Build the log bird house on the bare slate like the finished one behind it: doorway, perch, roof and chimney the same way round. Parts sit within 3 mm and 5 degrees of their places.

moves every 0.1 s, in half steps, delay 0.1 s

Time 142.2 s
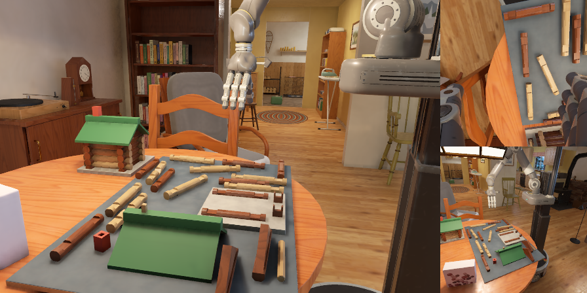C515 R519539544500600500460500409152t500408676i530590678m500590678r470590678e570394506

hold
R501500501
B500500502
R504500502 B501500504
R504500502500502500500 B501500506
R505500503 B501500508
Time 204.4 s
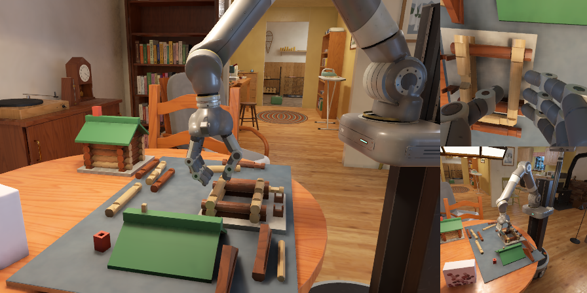C515 R496574445511599496402512517029t500472676i530525678m500525678r470525678e556435459

R527490548501538501500
R532504557503554503500
R532510557503564503500
R529510557504572504500
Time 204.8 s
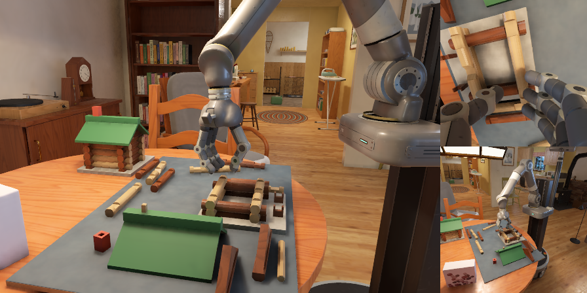C515 R503571457507600494413510549030t500472676i530525678m500525678r470526678e564430461

R528512553505574503500
R528510550507572502500
R529510551507572502500
R529512551506572500500
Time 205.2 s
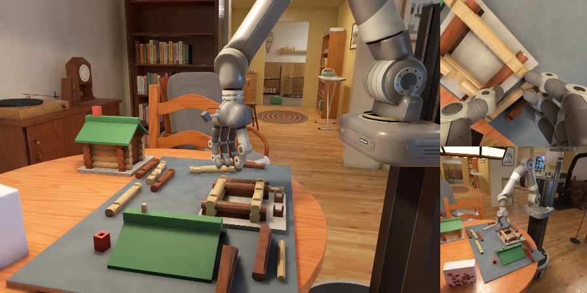C515 R509574469502600495454505588030t500472676i530525678m500525678r470526678e568428462

R531512556506572500500
R530514559507566499500
R528518553504552499500
R524524543504536499500
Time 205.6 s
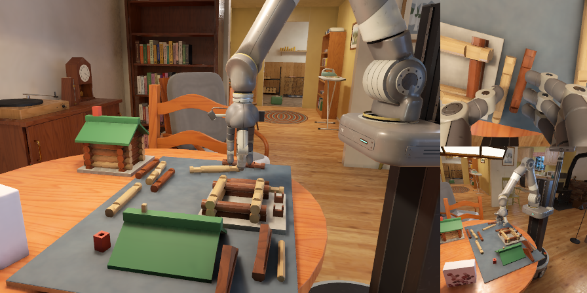C515 R516577481500600498505502600030t500472676i530526678m500525678r470526678e569427462

R514532531503520500500
R509536516
R504528507
R501516501
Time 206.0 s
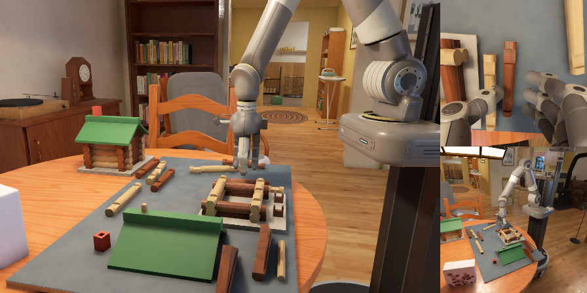C515 R519584487500600499518501598030t500472676i530526678m500525678r470526678e564430464

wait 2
R500500500
hold
R500502500
R500508500
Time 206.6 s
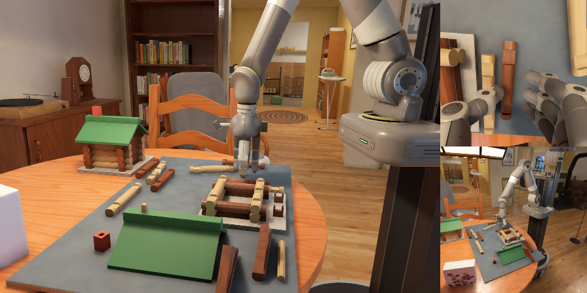C515 R518585487500600500517500598030t500472676i530526678m500525678r470526678e563431464

R500518497501502499500
R500524497
R499526499
R500520500
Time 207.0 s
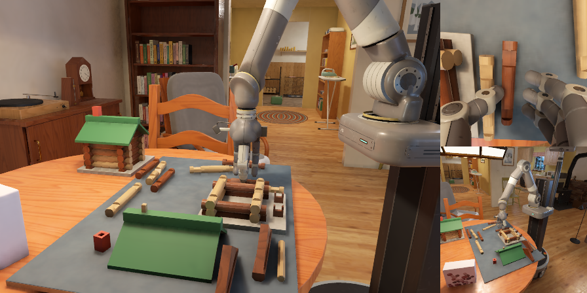C515 R518589487500600500518499598030t500472676i530526678m500525678r470526678e559433464

R501512501
R501506504
R502504509t500500499
R502504511
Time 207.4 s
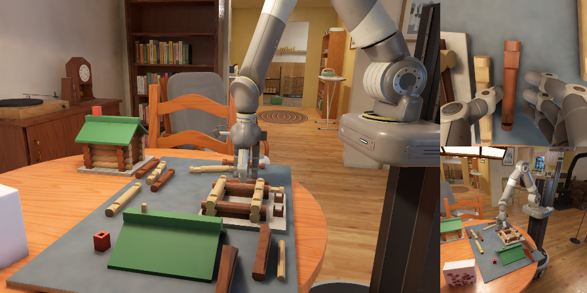C515 R519592487500600500518500598030t500472676i530525678m500525678r470526678e557434465

R502506509
R501506504
R500506500t500499500i500496500m500497500r500496500
R499504496i500495500m500496500
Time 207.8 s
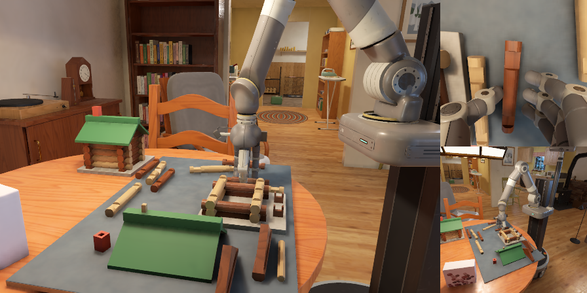C515 R519593489500600500518500598030t500472675i530525678m500525678r470526678e556435466

R498502494r500496500
R499502496i500495500m500496500r500496500
Ri500495500m500496500r500496500
Rm500496500r500496500
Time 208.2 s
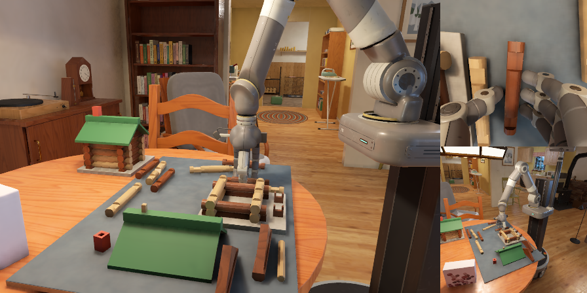C515 R519594488500600500518500598027t500471675i530521678m500521678r470521678e555436466

Rt500501500i500500499m500501500r500501500
Rt500506499i500499499m500499499r500499499
Rt500511498i500496499m500497499r500496499
Rt500503501i500499501m500497501r500497501
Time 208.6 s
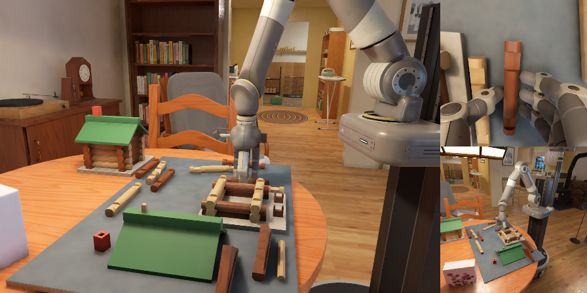C515 R519594488500600500518500598023t500473675i530518677m500519677r470519677e555436466

R500498500t500501500i500500501m500501500r500500501
R500488500t500505498i500497499m500498499r500497499
R500474500t500511496i500494497m500496498r500495497
R499454496t500511496m500495498r500494497
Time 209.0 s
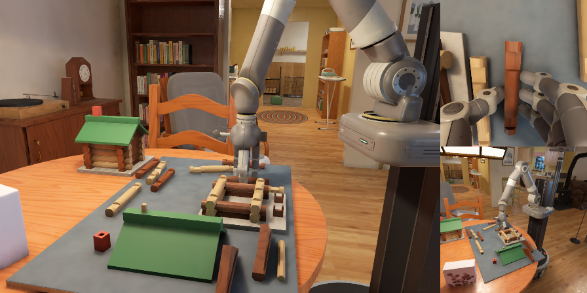C515 R519592488500600500518500598020t500475675i530518678m500518677r470518678e556435466

R498442486t500512496i500493497m500493498r500493497
R494444463i500493498r500493498
R490452440
R485454420500502500500
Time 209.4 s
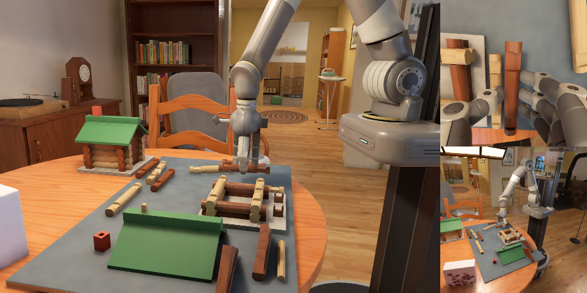C515 R518580482500600500518500598019t500476675i530517677m500517677r470518677e566429461

R483456408
R487466418
R490482437499500499500
R492506461
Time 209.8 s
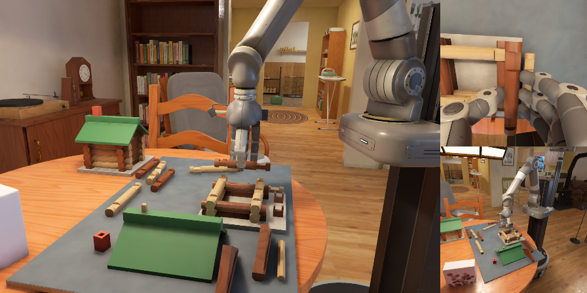C515 R515572464500600501519499598019t500475675i530517678m500517677r470517678e575425453

R496524480
R498524491
R499514499
R501506501
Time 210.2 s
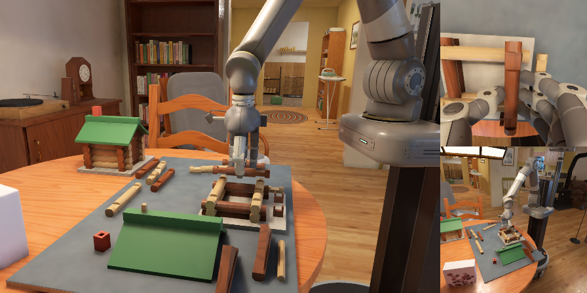C515 R514576460500600500519500598019t500475675i530517678m500517677r470517678e572427450

hold
R500500500
hold
R500502500
R500506500503502500500e496504498
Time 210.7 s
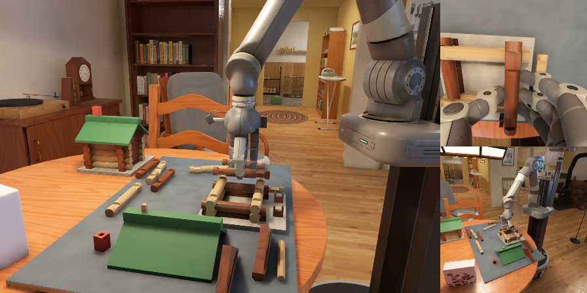C515 R514576460500600500519500598019t500475675i530517678m500517677r470517678e571427450

R500512500507502499500e492506491
R500518500
R500520500503500500500
R500516503
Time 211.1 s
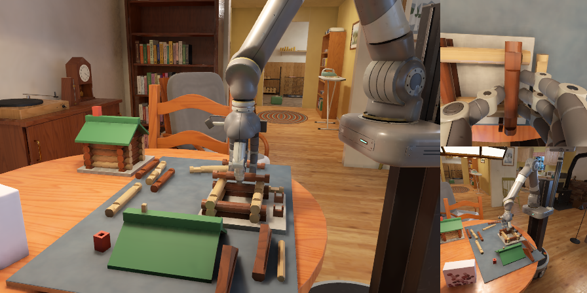C515 R514579460501600503520497598019t500475675i530517678m500517677r470517678e569428449

R500510500t500509497i500495498m500496499r500495498
R500506500t500503499i500498499m500499499r500498499
R501504501t500499500i500501500m500501500r500501500
Rt500498500i500502500m500502500r500502500
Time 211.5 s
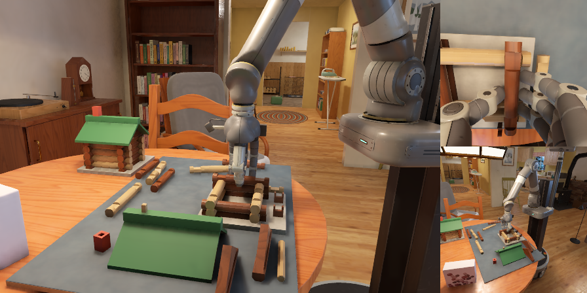C515 R514581460500600504520496598020t500475675i530517677m500517677r470518677e567430448

Rt500497500i500504500m500504500r500504500
Rm500503500
hold
R500498500t500500501i500505500m500504500r500504500
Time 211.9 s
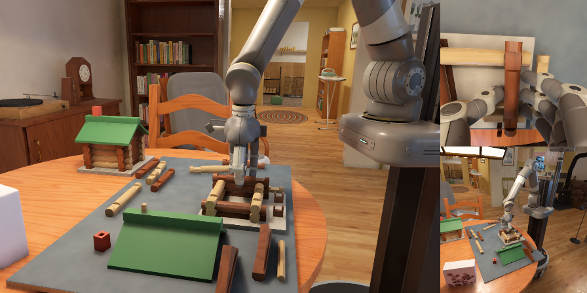C515 R514582460500600504520496598026t500472675i530520678m500521677r470521677e567430448

R500488500t500501500m500504500
R500474500m500504501r500503501
R497452500
R491438505500502500500
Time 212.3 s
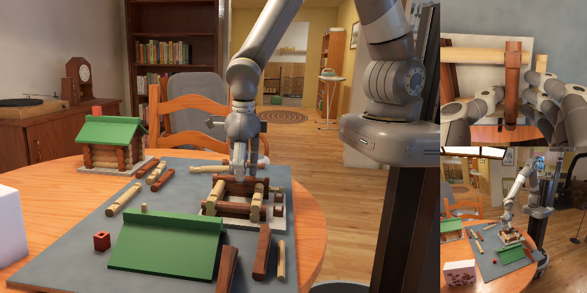C515 R514578460500600504520496598029t500472676i530525678m500525678r470525678e569428448

R478448511500506500500r500501500
R459470520500514500500
R440496529499530499500
R428514537499546499500
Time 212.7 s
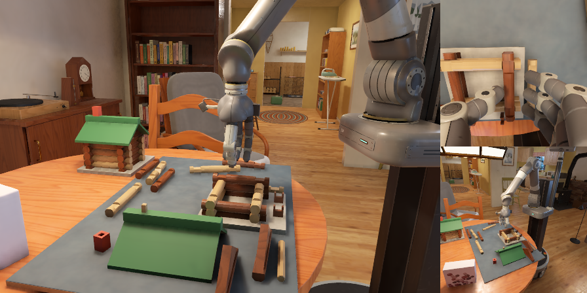C515 R507568463500600503529497596030t500472675i530525678m500525678r470526678e574426450

R423522539500558500500
R423522539499568501500
R427522538500572503500
R430522538500572503500
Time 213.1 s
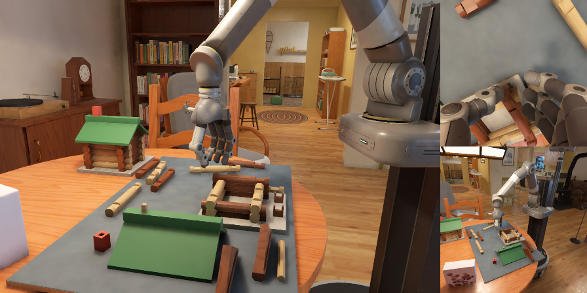C515 R490573472502600502570497572030t500472675i530525678m500525678r470526678e559435447

R430520535500570503500
R430520535500570503500
R426522537500570503500
R424522538500568503500
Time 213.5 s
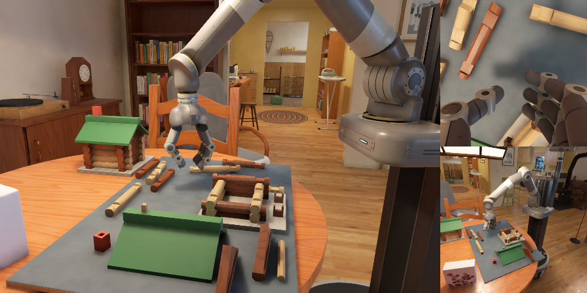C515 R474577480502600500597498524030t500472675i530525678m500525678r470526678e545447445

R428522537501556504500
R438520533501542504500
R453518525500528503500
R468516518500514503500
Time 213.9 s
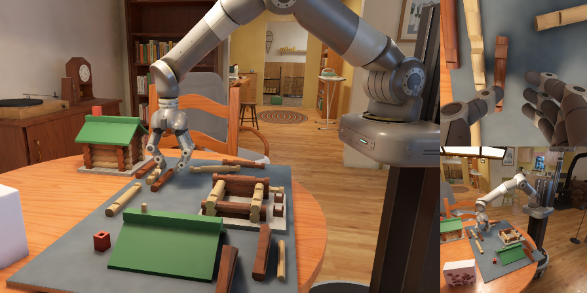C515 R459582487501600500599499484030t500472675i530525678m500525678r470526678e533462445

R484514509500504503500
R496512501
hold
hold
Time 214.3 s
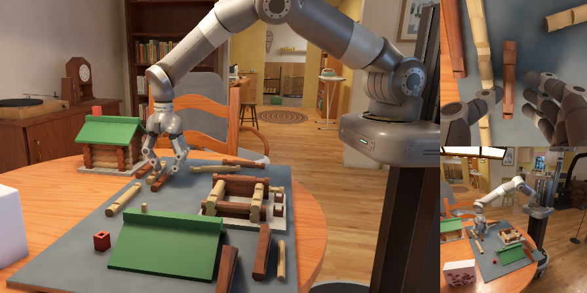C515 R456585489500600500598500480030t500472675i530525678m500525678r470526678e530467447

hold
R503508500
R503520500
R501526501
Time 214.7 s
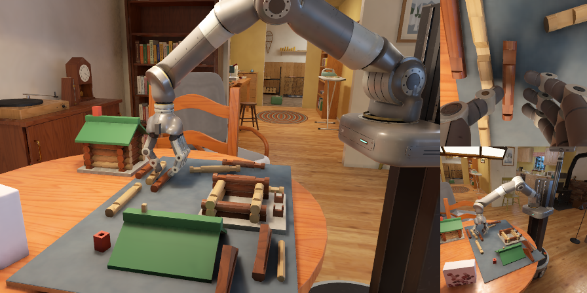C515 R456586489500600500598500480030t500472675i530525678m500525678r470526678e530467447

R500526500
R500520500
R501512499
R506506498
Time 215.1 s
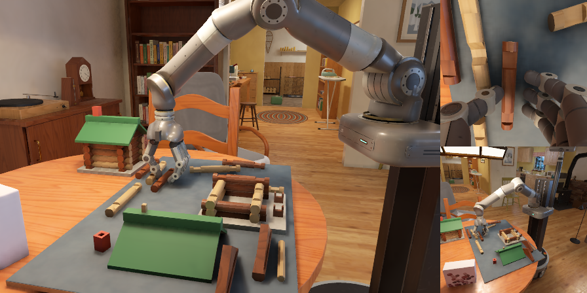C515 R456591489500600500598500480030t500472675i530525678m500525678r470526678e528470447

R511504498t500500501
R510504499
R507506499
R503506500
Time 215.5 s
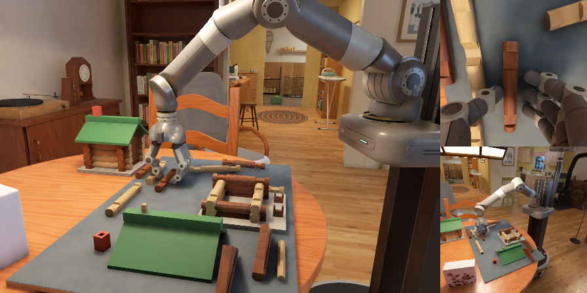C515 R458592489500600500598500480030t500472676i530525678m500525678r470526678e529469446

R500506500t500505500i500497501m500496500r500495500
R497504500t500506500i500496501m500495500
R493502501t500506499m500495500r500495500
Rt500506500i500494500m500495500r500494500
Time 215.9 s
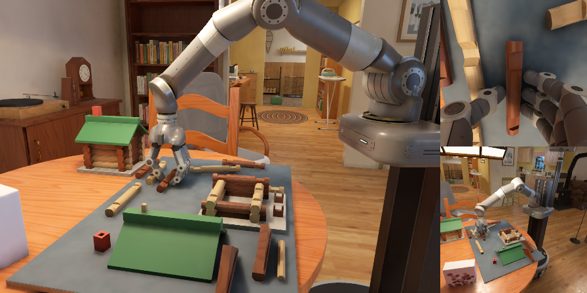C515 R457594489500600500598500480023t500476676i530522678m500522678r470522678e528470446

Rt500502500i500499500m500499500r500499500
Rt500506498i500497499m500497499r500497499
Rt500512495i500495498m500495498r500495498
Rt500515494i500493497m500493497r500493497
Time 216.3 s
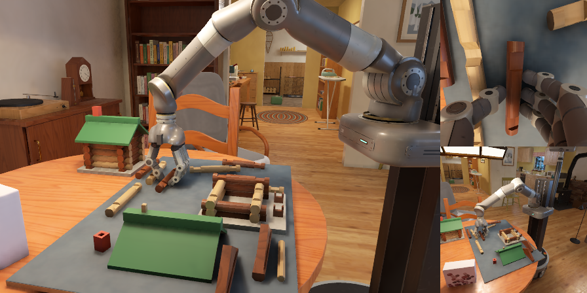C515 R457594489500600500598500480021t500477677i530521679m500521678r470521679e528470447

Rr500493497
R500498500t500514495i500492497m500492497r500492497
R500488500m500492498
R501470499
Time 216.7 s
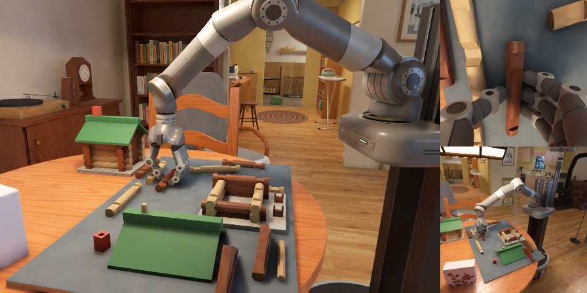C515 R457593489500600500598500480019t500478676i530520678m500521678r470521678e528470447

R504446496
R508430491501498499500e527456495
R523438474501492499500
R540454454500480500500
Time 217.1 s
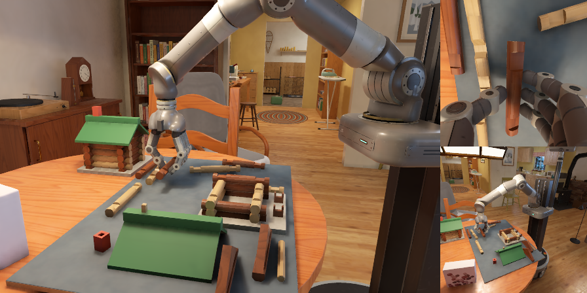C515 R458581487500600500598500482019t500478676i530520678m500521678r470521678e532463446

R555470433500460500500
R566482418499444499500
R569488415500434497500
R567486419501428499500
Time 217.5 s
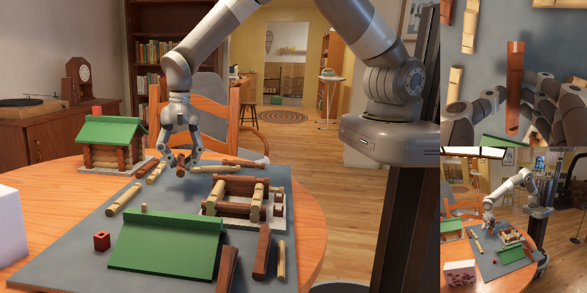C515 R471575472499600500599501516019t500478676i530520678m500521678r470521678e544450440

R567486422500424500500
R566488423499424499500
R564488422500426497500
R564488419500426497500
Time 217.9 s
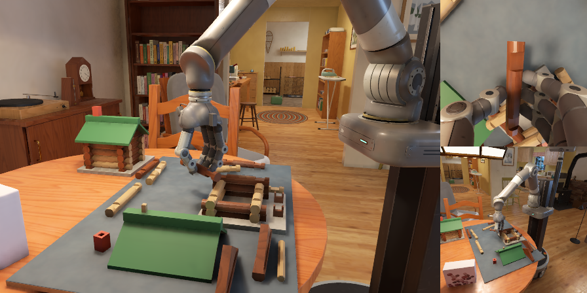C515 R486572454499600500573501568019t500478676i530520678m500521678r470521678e557438439

R569488418499430499500
R567488419499438499500
R560494429499454499500
R547504442500470497500
